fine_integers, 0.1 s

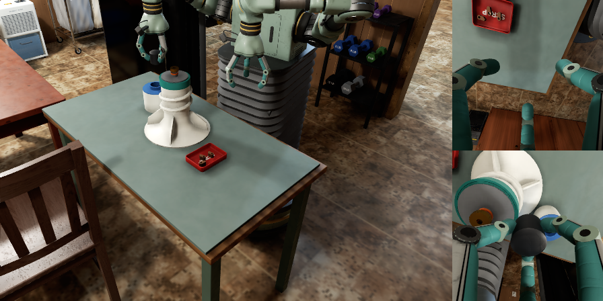R 497 -183 1040, 1 -1 -100, -27 -96 0, 34, tips 0 -25 146, 23 13 146, -21 12 146. L 459 158 1041, 0 0 -100, -84 -55 0, 80, tips 0 48 147, 42 -24 147, -42 -24 146. Base. Camera 1359 673 1550, -67 -43 -61, -56 83 3
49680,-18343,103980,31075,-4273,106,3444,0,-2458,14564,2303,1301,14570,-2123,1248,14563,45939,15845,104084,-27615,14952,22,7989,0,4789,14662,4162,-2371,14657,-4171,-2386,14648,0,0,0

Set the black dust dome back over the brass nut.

47385,-14245,107112,31214,-3133,99,1981,0,285,13105,-1151,-534,12272,1125,-901,12261,45945,15851,104085,-27606,14948,13,8038,0,4814,14664,4189,-2390,14659,-4198,-2405,14651,-2,-6,-2
